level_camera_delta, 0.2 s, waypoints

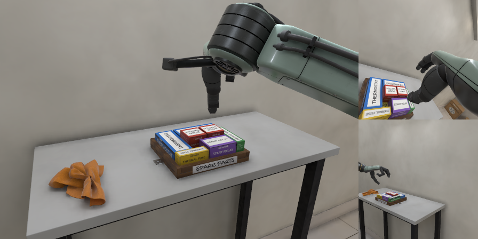R 78 141 581, 4 83 55, 7 -55 83, 80, tips 19 7 149, 31 105 150, 8 106 150, -14 48 79. Camera 339, 0 35 94, 100 -1 0

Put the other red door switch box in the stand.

R498491492505507498499t500500500i500500500m500500500r500500500
